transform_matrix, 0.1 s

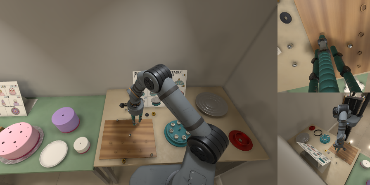R 503 171 64, 0 0 -100, -87 -50 0, 36. Base. Camera 19 166 877, 68 -2 -73, -3 -100 0
matrix: 0.500 -0.866 -0.002 0.503 -0.866 -0.500 -0.001 0.171 0.000 0.003 -1.000 0.064; gripper: 0.036
base: 0.000 0.000 0.000

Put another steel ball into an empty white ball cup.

matrix: 0.499 -0.866 -0.001 0.503 -0.866 -0.499 -0.001 0.172 0.000 0.001 -1.000 0.043; gripper: 0.033
